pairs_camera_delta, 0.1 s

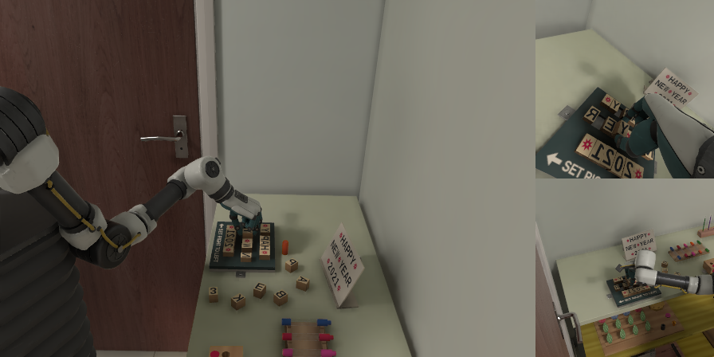R -57 144 1263, 0 86 50, 100 -1 2, 12, tips 15 29 124, 15 66 125, 7 45 62, -10 43 56, -22 42 51. Base. Camera 1583, 2 -89 -46

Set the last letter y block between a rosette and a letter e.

position x=+0 y=+5 z=+4 rotation rx=-2.4 ry=-0.1 rz=+0.1 grip=-12 thumb thumb_x=+1 thumb_y=+12 thumb_z=-3 index index_x=+2 index_y=-12 index_z=-4 middle middle_x=+0 middle_y=+0 middle_z=+0 ring ring_x=+0 ring_y=-1 ring_z=+0 little little_x=+1 little_y=+0 little_z=+0 | base forward=+0 left=+0 turn_left=+0.0
